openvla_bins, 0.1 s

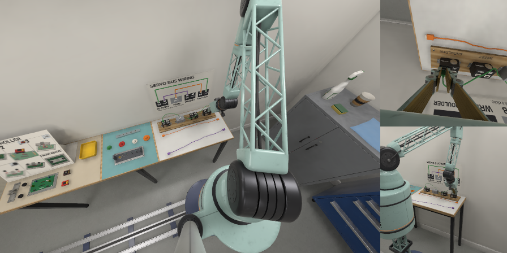R 179 -155 1137, -19 0 98, -95 27 -18, 15. Base. Head -17 58. Camera 968, 0 -53 -85

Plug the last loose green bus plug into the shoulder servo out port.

128 128 128 128 128 128 39 128 128 128 128 128
